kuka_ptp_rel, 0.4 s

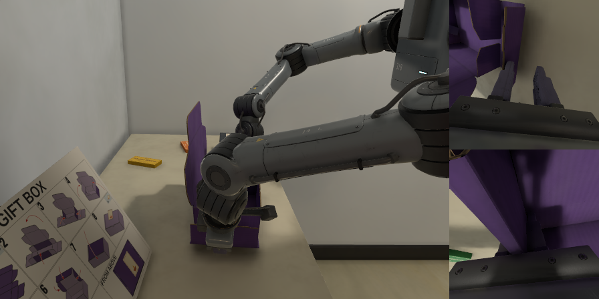R joints 72 29 -106 87 -50 -33 142, 547 -145 22, 38 -1 -92, 1 100 0, 14. L joints 63 53 -86 81 -51 20 117, 515 239 81, 5 -61 -79, 2 80 -61, 33. Torso joints 458. Base. Camera 466 879 510, 7 -94 -33, -100 -8 3

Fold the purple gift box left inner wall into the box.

R: PTP_REL {A1 0.03, A2 0.02, A3 0.03, A4 0.08, A5 -0.08, A6 -0.01, A7 0.07}
R: GRIP(11.0)
L: PTP_REL {A1 -1.93, A2 -0.65, A3 3.33, A4 6.36, A5 7.59, A6 -4.11, A7 1.65}
L: GRIP(70.3)
